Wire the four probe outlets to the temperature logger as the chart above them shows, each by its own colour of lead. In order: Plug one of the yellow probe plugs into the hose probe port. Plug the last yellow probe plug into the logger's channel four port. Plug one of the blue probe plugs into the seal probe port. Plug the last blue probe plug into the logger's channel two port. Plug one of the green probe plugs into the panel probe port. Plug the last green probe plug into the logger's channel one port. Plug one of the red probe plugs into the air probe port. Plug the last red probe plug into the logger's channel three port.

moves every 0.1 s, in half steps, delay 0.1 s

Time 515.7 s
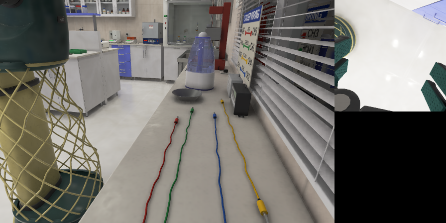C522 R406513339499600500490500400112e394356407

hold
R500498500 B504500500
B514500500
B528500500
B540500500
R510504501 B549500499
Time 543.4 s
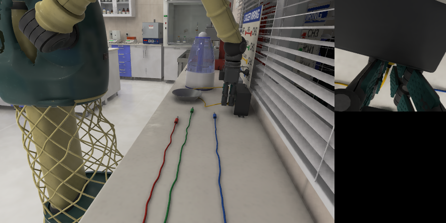C522 R565572464499600500479500402012e491427427

hold
R506500499
R500500500
hold
R500500500
hold
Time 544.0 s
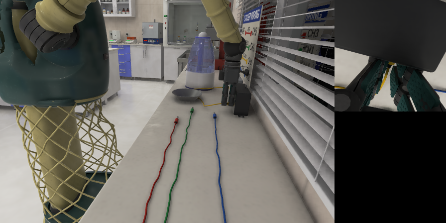C522 R565572464500600500479500402012e490427427

hold
R500500500500500500514
hold
hold
R500500500
R498494501
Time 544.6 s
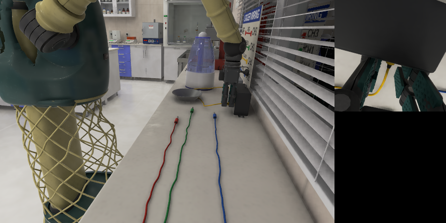C522 R565572464500600500479500402026e490427427

R496482502
R488466500500494500500
R482452496500484500500
R479458491500472500500
R481478486498462501500
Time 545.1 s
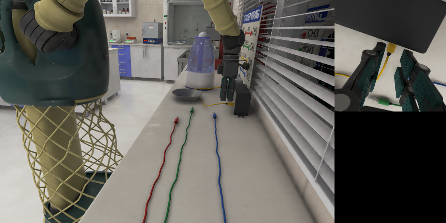C522 R562563463501600500491500400026e485421423

R483496482498458501500e489506456
R485502481500458500500
R483506477501452502500
R480508477501444502500
R483510477500446500500
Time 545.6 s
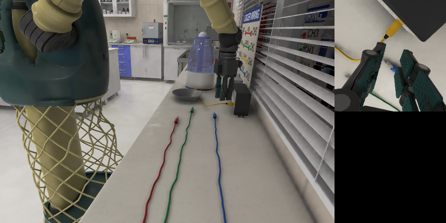C522 R557564457500600500536500407026e482424410

R485508481500454500500
R486506483500458500505e493516458
R485508481498454501500e494520455
R483512477498448501506
R481512474500442500500
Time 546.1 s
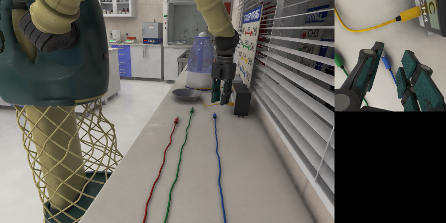C522 R553566451500600500574500433035e480428398

R480510472500438500508
R478512473500438500500e484528447
R482510480501448502504e488526454
R490508485501464502500e493518470
R495504491500480500500e496508484
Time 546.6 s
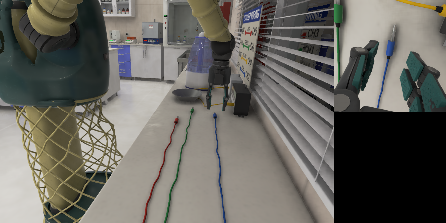C522 R548569445500600501597500475046e476434387

R496500497500492500500e497504495
R498498501
hold
hold
R500510500498500501483
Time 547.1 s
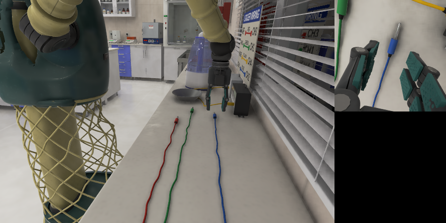C522 R548569444500600501598500481046e475435385

R500522500
R502536499e515518503
R502544499499498498500e520524503
R500538500
R500524500
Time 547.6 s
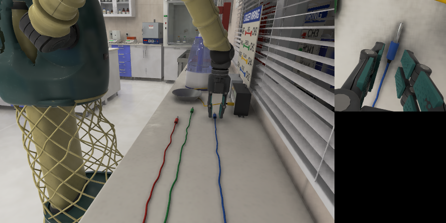C522 R548579444500600500598500482029e480439387

R498512501
hold
hold
R501498502500500500470
hold
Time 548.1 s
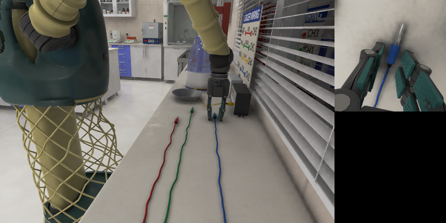C522 R548580444500600499598500482027e481440387

hold
hold
hold
hold
hold
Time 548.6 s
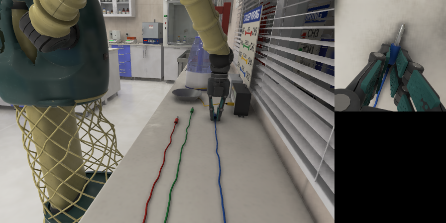C522 R548580444500600499598500482012e481440387

R500488500
R500472500
R501448506500504500500
R501434518500510500500
R507440546500524500500e495466528
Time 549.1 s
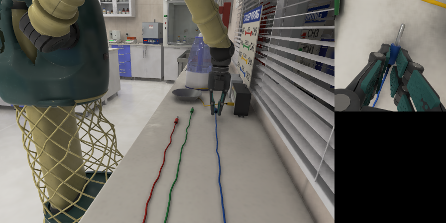C522 R548570445501600500598499479012e477434387

R514460575500540500500e517472559
R520480594498552501500e532472587
R522492602500558500500e539476600
R520498603502558499500
R521498600502556499500
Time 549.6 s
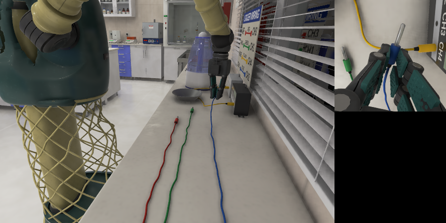C522 R553564470500600499577499436012e485427411

R521498600502558499500
R520498603502558499500e522492607
R520498603499558498500e519496606
R520498603499558498500
R520498603502558499500
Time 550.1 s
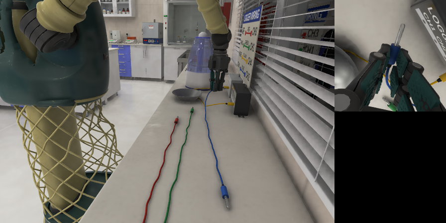C522 R559564498500600499531499405012e491425441

R520498603502558499500
R520498599501556497500
R521504591501552497500e505514591
R519522563502536499500
R516540532502520499500
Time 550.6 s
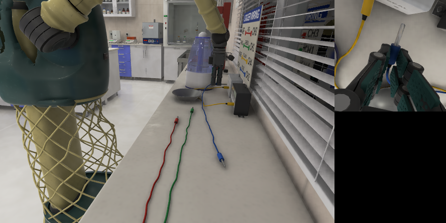C522 R564565522500600499485499401012e493427464

R513542511
R508530502
R502514499
hold
hold
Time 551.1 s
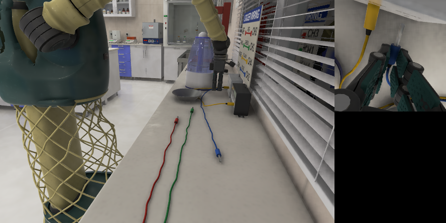C522 R567573524500600500480500402012e497433470

hold
R500498500500502500500
hold
R502498499
R506498499500498500500
R511498499
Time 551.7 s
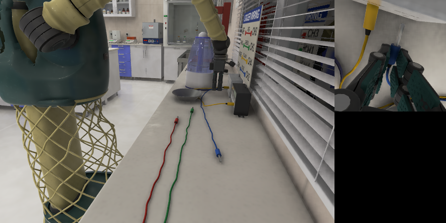C522 R567572524500600500479500402012e497433470

R511498499
R514498497
R519498497
R521500497
R525500495500500500500
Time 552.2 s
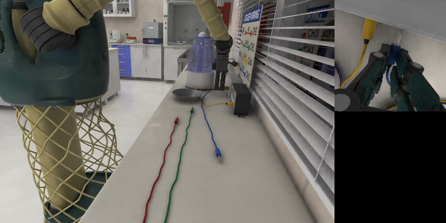C522 R571572524500600500480500402012e498435469

R527500494
R527500494
R525500495
R520500496
R515500499
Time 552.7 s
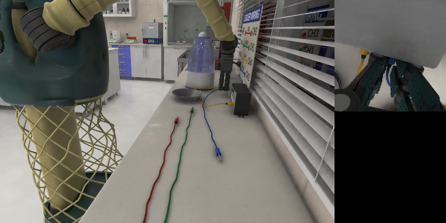C522 R577572522499600500480500402012e500439468

R512500498
hold
hold
R506500499
R500500500
Re498496496
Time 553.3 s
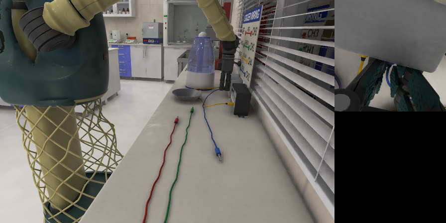C522 R577572522499600500480500402012e500439468

R500500500
hold
hold
R500500500500500500515
R500500500500500500513
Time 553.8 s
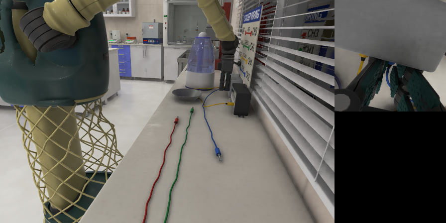C522 R577572522499600500480500402013e500439467

R500500500
hold
R498492501
R494482501
R488464495500504500500
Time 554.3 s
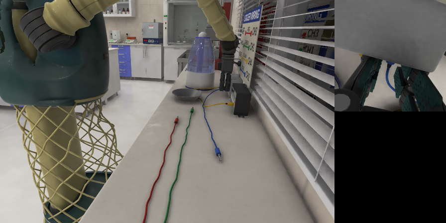C522 R577571522499600500480500402026e499438467

R482448485500508500500
R473450460500514500500
R467472427500526500500
R465490403500534500500e471454452
R464498397500534500500e474460448
